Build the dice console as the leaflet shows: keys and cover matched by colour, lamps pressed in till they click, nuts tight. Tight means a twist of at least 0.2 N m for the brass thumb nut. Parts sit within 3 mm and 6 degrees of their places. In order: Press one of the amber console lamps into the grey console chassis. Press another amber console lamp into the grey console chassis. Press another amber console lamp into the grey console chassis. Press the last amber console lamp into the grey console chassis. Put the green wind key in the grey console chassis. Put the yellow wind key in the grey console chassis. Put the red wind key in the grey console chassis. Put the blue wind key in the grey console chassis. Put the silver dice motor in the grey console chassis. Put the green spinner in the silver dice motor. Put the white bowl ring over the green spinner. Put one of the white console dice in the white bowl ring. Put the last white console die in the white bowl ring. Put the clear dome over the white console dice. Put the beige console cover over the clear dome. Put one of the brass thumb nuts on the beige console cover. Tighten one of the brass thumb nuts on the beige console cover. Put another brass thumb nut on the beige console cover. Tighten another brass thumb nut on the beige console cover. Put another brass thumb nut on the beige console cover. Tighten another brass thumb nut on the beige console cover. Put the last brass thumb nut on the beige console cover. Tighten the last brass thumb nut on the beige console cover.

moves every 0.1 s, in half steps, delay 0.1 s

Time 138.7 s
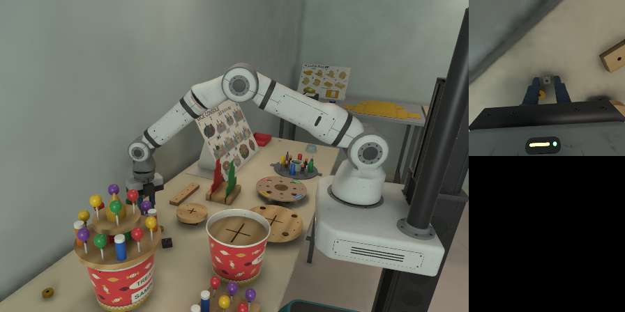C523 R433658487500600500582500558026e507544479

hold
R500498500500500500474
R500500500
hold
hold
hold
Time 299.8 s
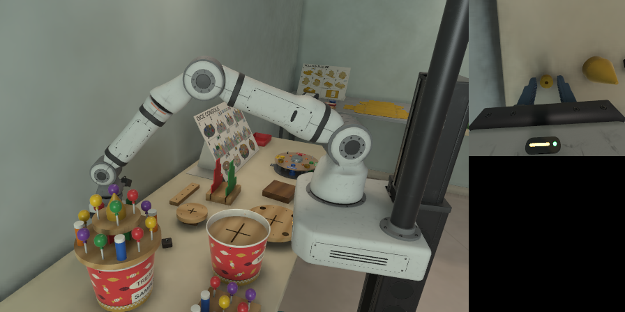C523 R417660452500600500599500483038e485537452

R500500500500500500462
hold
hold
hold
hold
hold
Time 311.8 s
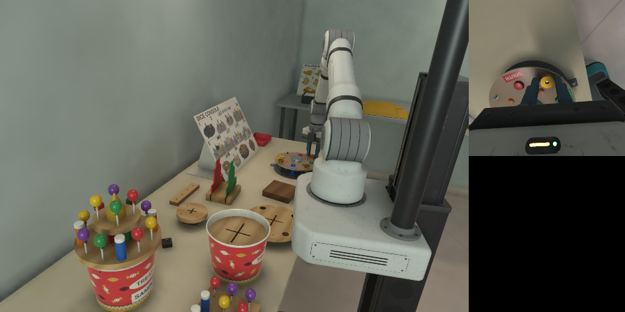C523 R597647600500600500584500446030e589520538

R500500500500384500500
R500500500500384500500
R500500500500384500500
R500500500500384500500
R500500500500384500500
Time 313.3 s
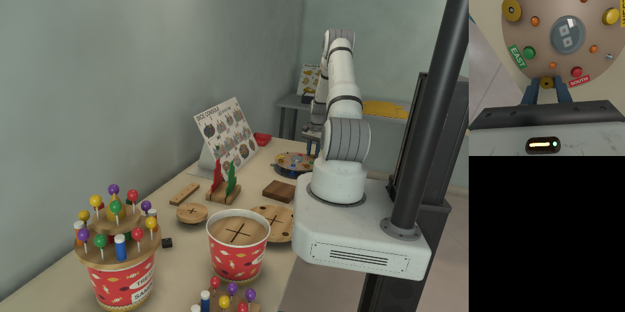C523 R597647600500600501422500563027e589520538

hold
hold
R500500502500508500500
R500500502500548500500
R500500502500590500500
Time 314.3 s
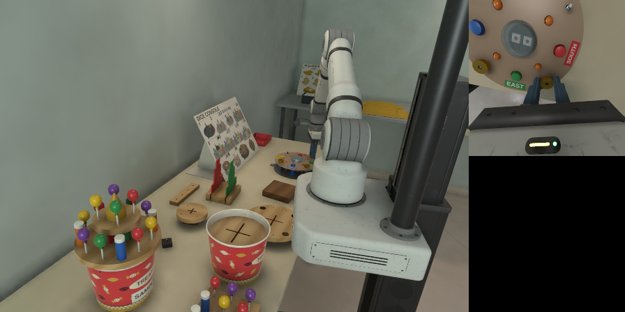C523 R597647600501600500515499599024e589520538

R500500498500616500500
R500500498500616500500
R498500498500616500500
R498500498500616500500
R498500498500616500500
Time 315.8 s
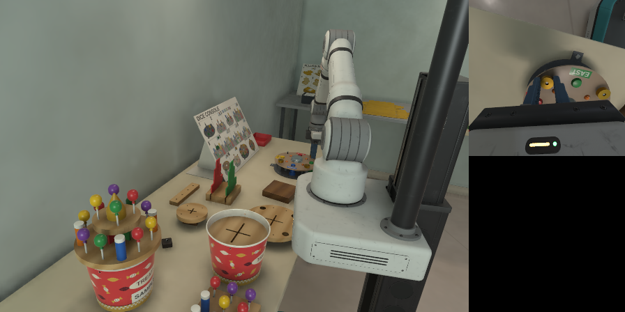C523 R598647600500600500482500402024e589521538

R496500499500616502500
R496500501502616502500
R496500501502616500500
R496502501500608500500
R496500501500570500500
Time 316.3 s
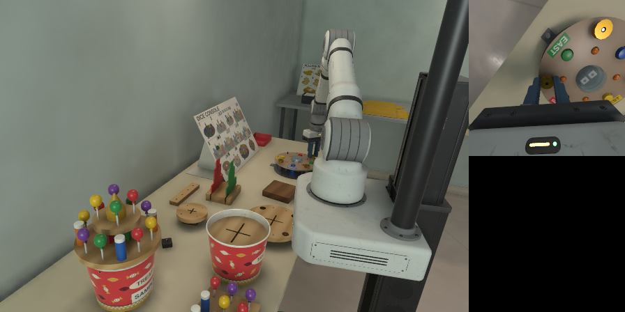C523 R598647600500600500406500467024e589520538

hold
hold
hold
R500500500500500500500
hold
hold
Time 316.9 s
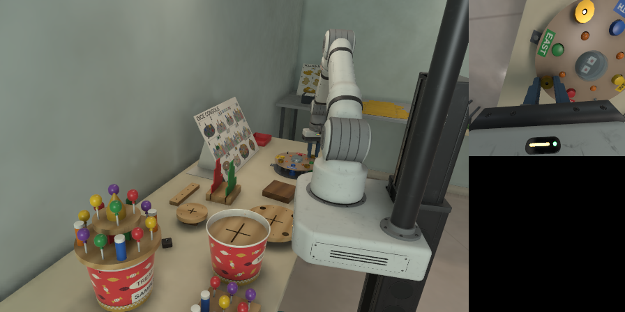C523 R598647600500600500401500488024e589520538

hold
R500500500500500500510
R500500500500500500506
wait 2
R498500500500482500500
R498500502500438500500
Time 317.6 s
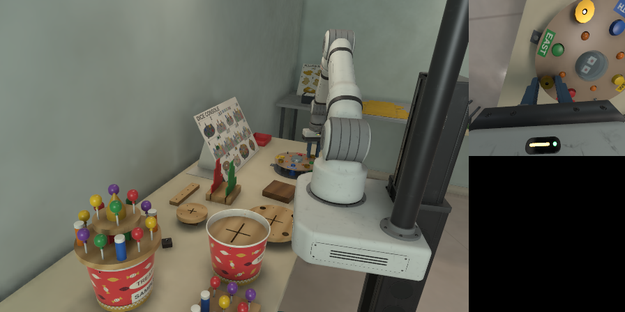C523 R598647600500600500401500488030e589520538

R498500502500400500500
R500500500500386500500
R500500500500384500500
R500498500500384502500
R500498500500384502500
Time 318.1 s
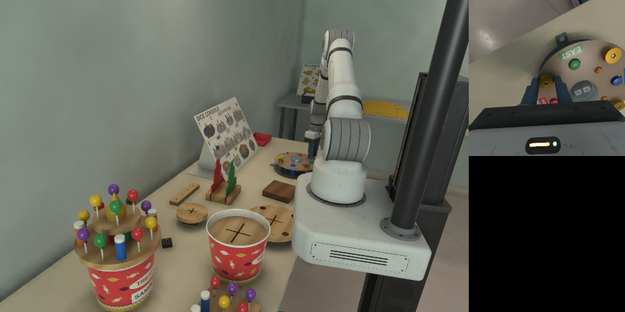C523 R597648600500600500441500419030e589521538

R500500500500384500500
R500500500500384500500
R500500500500384500500
R502500500500386500500
R500500500500386500500
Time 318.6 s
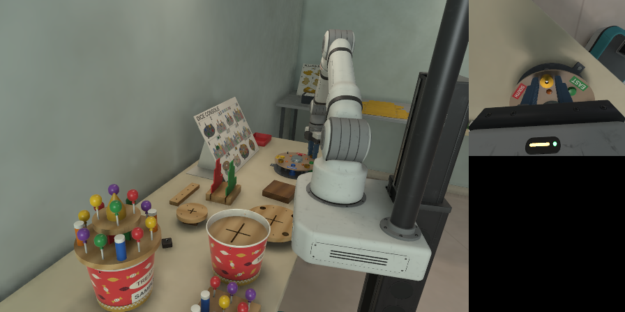C523 R597647600500600500542500409030e589521538

R500500500500384500500
R500500500500384500500
R500498500500384500500
R500498500500384500500
R500500500500384500500
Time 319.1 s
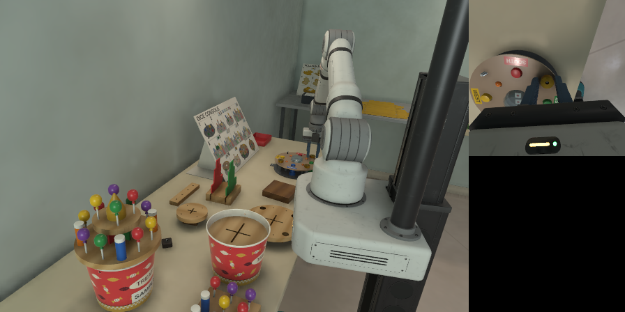C523 R598647600501600500600499491030e589521538

R500500500500384500500
R500500500500384500500
R500500500500384500500
R500500500500384500500
R500500500500384500500
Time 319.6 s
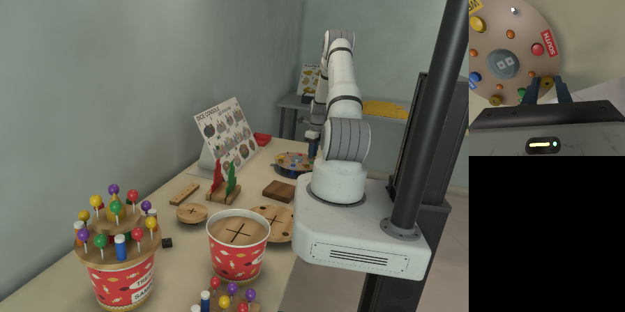C523 R598647600500600500556499583030e589520538

R500500500500384500500
R500500500500384500500
R500500500500386500500
R500498500500386500500
R500498500500402500470
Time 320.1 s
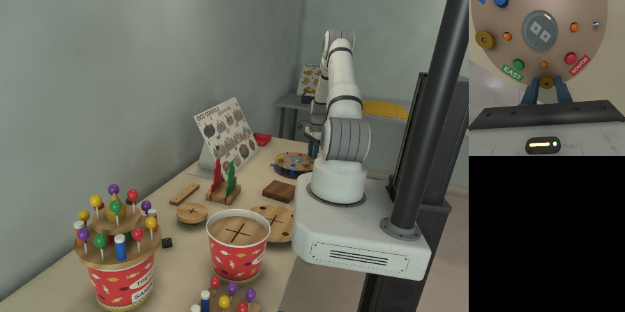C523 R598648600500600500456500590030e589521538

R500500500500444500500
hold
R498500500502498500500
R498500500502518500500
R500500500500562500500
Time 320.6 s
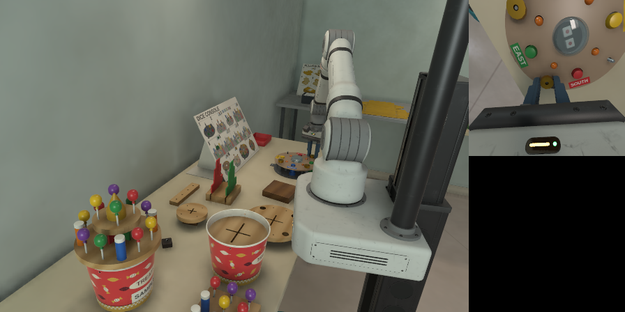C523 R598647600500600501421500561024e589520538

R500500500500598500500
R500500500500614500500
R500500500500616500500
R500500500500616500500
R500500500500616500500
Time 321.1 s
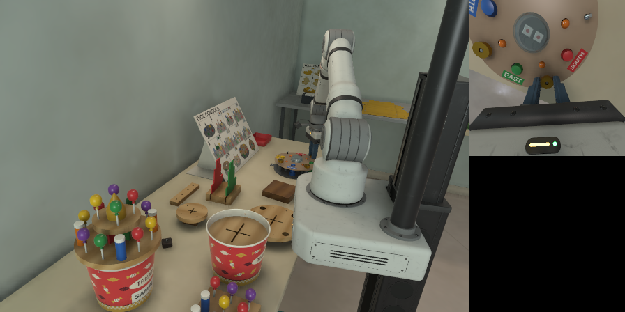C523 R598647600501600501490499600024e589520538

R500500498500616500500
R500500498500616500500
R498500498500616500500
R498500498500616500500
R498500498500616500500
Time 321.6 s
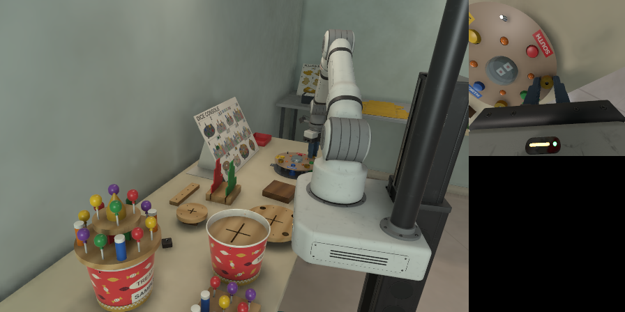C523 R598647601501600500582499558024e589521538

R498500498500616500500
R498500498500616500500
R498500498500616500500
R497500497500616500500
R497500497500614500500
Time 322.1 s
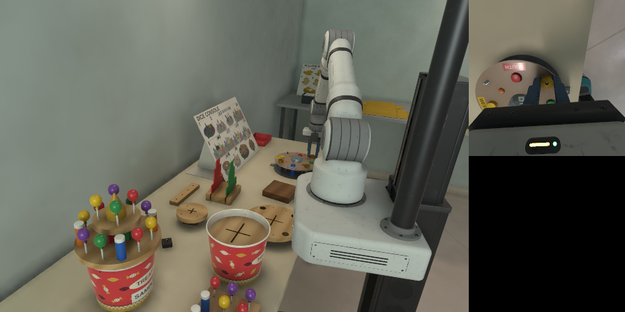C523 R598647601501600500590500457024e589521538

R497500497500614500500
R497500497500616502500
R496500499500616502500
R496500499500616502500
R496500499500616500500
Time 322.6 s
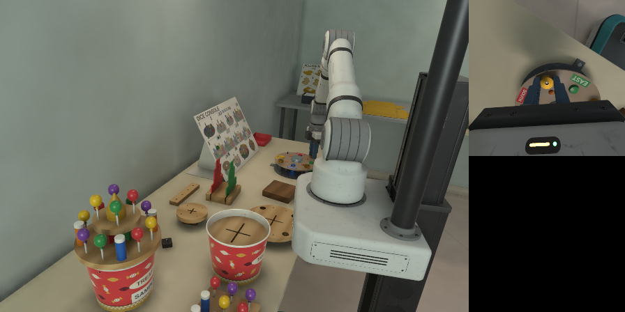C523 R598648600500600500507500400024e589521538

R496500499500616500500
R496500499500616500500
R496500499500616500500
R496498501500616500500
R498498502502598500500
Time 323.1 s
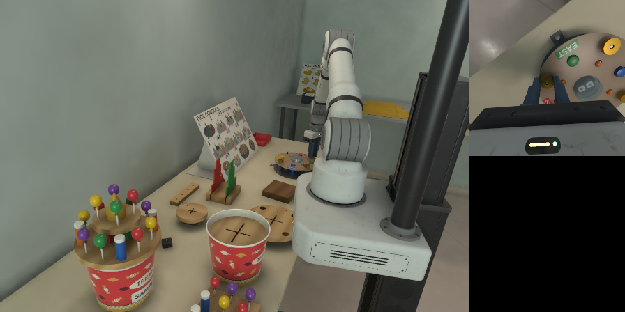C523 R598648600500600500417500445024e589521538

R498498502502556500500
hold
hold
R498498502500498500510
R498498502500498500506
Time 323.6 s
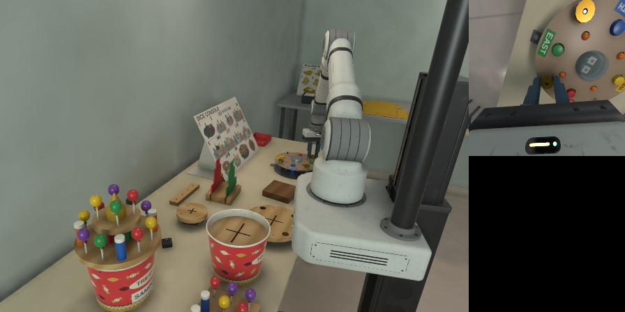C523 R598648600500600501401500487024e589520538

hold
hold
R500500500500498500500
R500500500500462500500
R500500500500416500500
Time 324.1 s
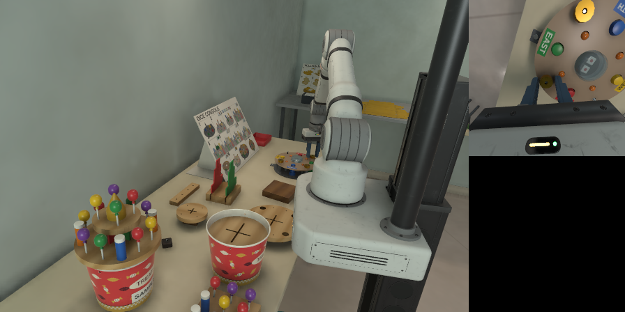C523 R597647600500600500401500486030e589520538

R500500500500390500500
R500500500500386500500
R500500500500386500500
R500498500500384500500
R500498498500384500500
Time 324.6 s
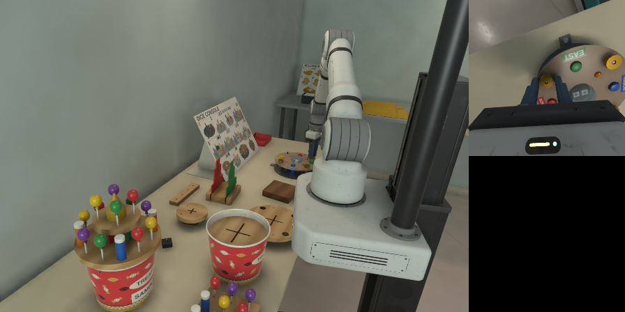C523 R597647600500600500450500413030e589521538

R500500498500384500500
R500500500500384500500
R500500500498384500500
R500500500498384500500
R500500500500384500500
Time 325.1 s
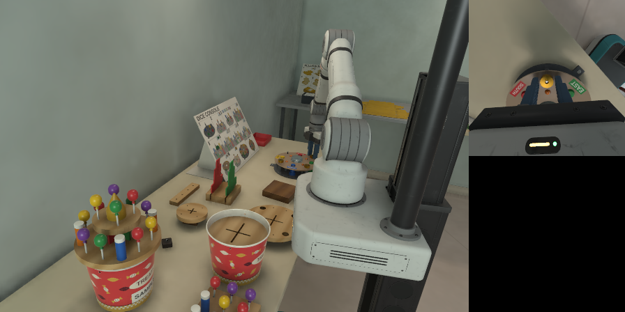C523 R598647600501600500551500414030e589520538

R500500500500384500500
R500498500500384500500
R500500500498384500500
R500500500500384500500
R500500500500384500500
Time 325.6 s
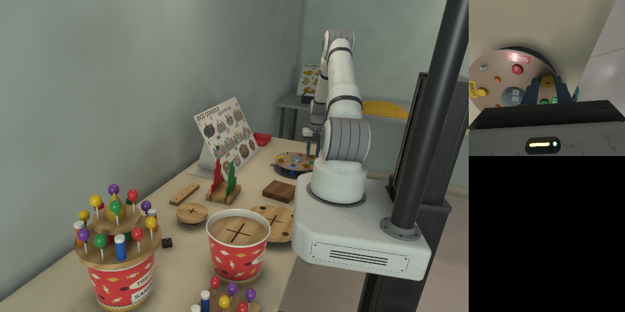C523 R597647600501600500600499502030e589520538

R500498500500384500500
R500500500500384500500
R500500500500386500500
R500500500500386500500
R500500500500384500500
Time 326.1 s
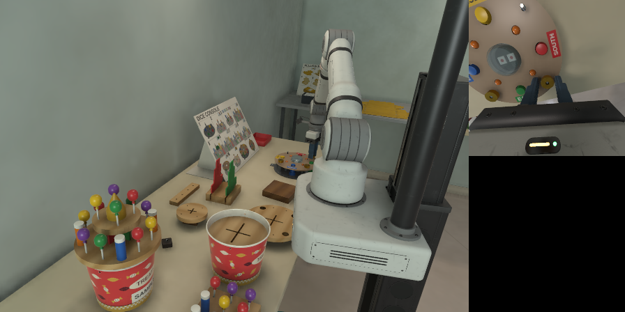C523 R597647600501600501547499588030e589520538

R500500500500384500500
R500500500500384500500
R500500500500384500500
R500500500500388500470
R500498500500422500500
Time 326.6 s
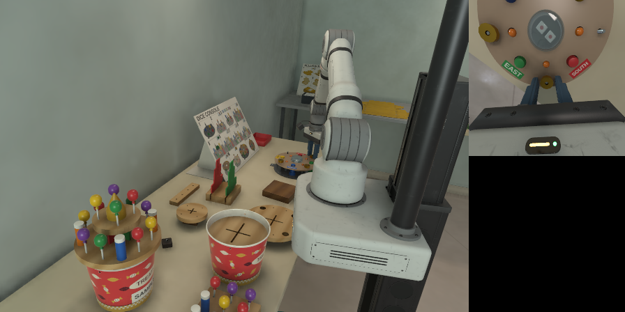C523 R597647600500600501446500584030e589520538

R500498500500466500500
hold
R500500502500504500500
R500500502500540500500
R500500502500582500500
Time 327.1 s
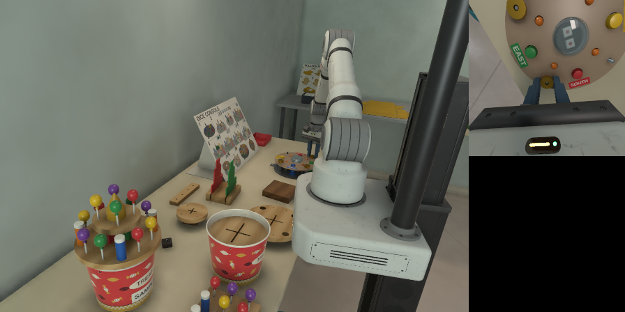C523 R598647600500600500421500561024e589520538

R500500500500608500500
R500500500500616498500
R500500500500618498500
R500500500500616500500
R500498500500616500500
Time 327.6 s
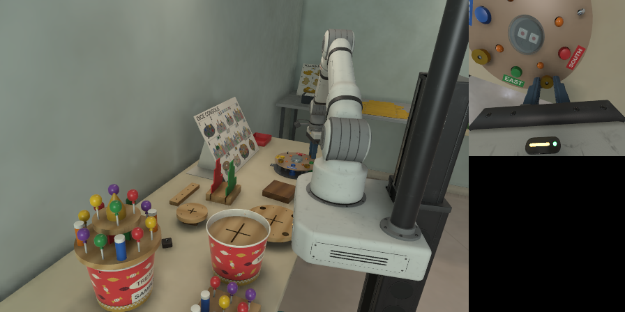C523 R597647600501600500500500600024e588520538

R500498498500616500500
R500498498500616500500
R500498498500616500500
R498498498500616500500
R498498498500616500500
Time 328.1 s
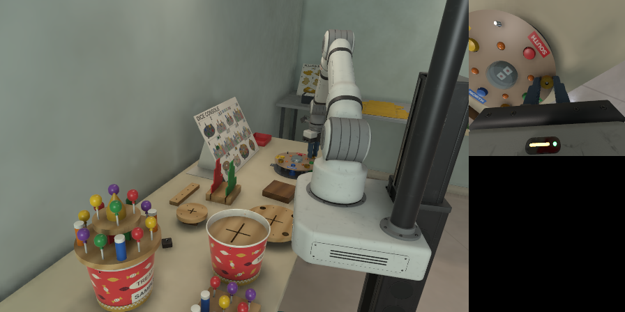C523 R598647601501600500587499549024e589521538

R498498498500616500500
R498498498500616500500
R497498497500616500500
R497498497500616500500
R497498497500616500500
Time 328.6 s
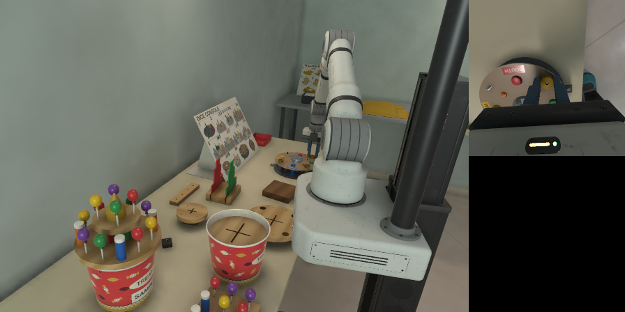C523 R598648601500600500585500448024e589521538

R497498497500616500500
R497498497500616500500
R496498499500616502500
R496498499500616502500
R496498499500616500500
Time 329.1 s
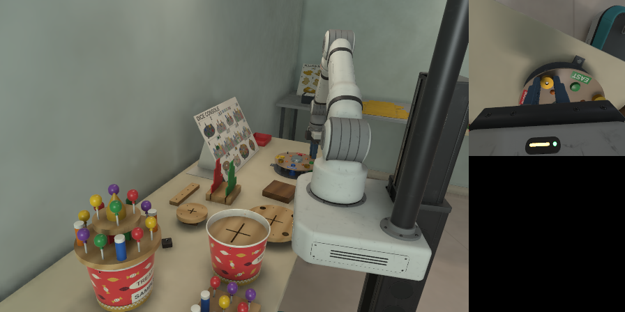C523 R598648600500600500497500400024e589521538

R496498499500616500500
R496498499500614500500
R496498501502616500500
R496498501502614500500
R498498502500578500500
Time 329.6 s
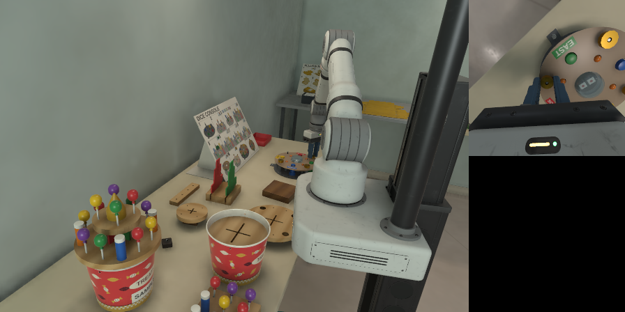C523 R598648600500600500411500454024e589521538

R498498502500532500500
hold
hold
R498498502502500500510
R498498502502500500506
